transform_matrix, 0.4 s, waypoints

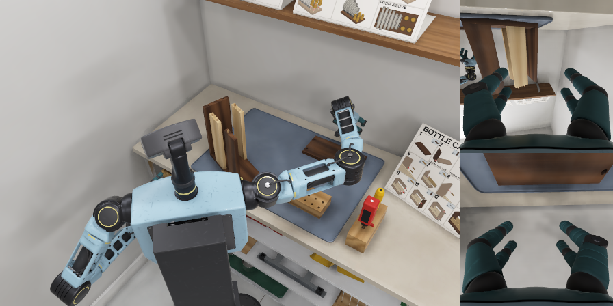R 494 -679 163, 41 -40 -82, 71 70 0, 70, tips 18 -43 131, 19 43 131, -19 43 131, -19 -43 131. L 363 89 117, 81 -59 0, 59 81 0, 86, tips 19 51 131, 19 -51 131, -19 -51 131, -19 51 131. Base. Camera -699 -100 1291, 71 -4 -71, -13 -99 -8
right matrix: -0.576 0.710 0.405 0.494 0.584 0.704 -0.403 -0.679 -0.572 0.004 -0.820 0.163; gripper: 0.070; thumb: 0.018 -0.043 0.131; index: 0.019 0.043 0.131; middle: -0.019 0.043 0.131; ring: -0.019 -0.043 0.131
left matrix: 0.001 0.591 0.807 0.363 0.000 0.807 -0.591 0.089 -1.000 0.000 0.001 0.117; gripper: 0.086; thumb: 0.019 0.051 0.131; index: 0.019 -0.051 0.131; middle: -0.019 -0.051 0.131; ring: -0.019 0.051 0.131
base: 0.000 0.000 0.000

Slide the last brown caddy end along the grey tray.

right matrix: -0.583 0.704 0.405 0.541 0.576 0.710 -0.405 -0.682 -0.573 -0.003 -0.819 0.081
left matrix: 0.000 0.591 0.807 0.364 0.000 0.807 -0.591 0.089 -1.000 0.000 0.000 0.117; thumb: 0.019 0.052 0.132; index: 0.019 -0.052 0.131; middle: -0.019 -0.052 0.131
